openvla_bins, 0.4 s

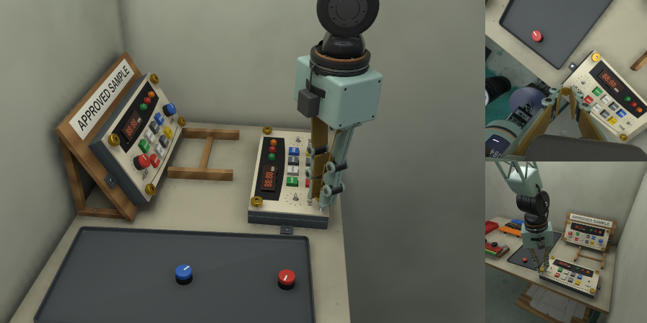R 146 52 864, -1 83 56, -45 -50 74, 20. Base. Camera 604, 0 -83 -56

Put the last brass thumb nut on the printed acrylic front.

128 136 133 128 128 128 16 128 128 128
